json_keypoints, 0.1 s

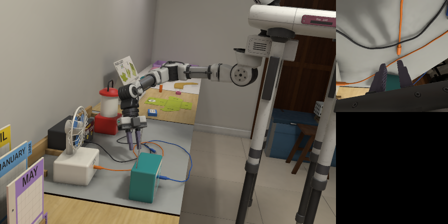R 561 409 847, -38 29 -88, -60 -80 -1, 24. Base. Camera 38 1518 1367, 33 -90 -28, -92 -37 11
{"arm": {"points": [606.1, 374.4, 952.3, 574.1, 426.2, 846.6, 547.9, 391.2, 846.4]}, "base": [0.0, 0.0, 0.000]}

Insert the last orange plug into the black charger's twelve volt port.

{"arm": {"points": [607.2, 342.0, 937.5, 573.5, 403.9, 837.9, 543.6, 372.0, 837.9]}, "base": [0.1, 0.0, 0.000]}
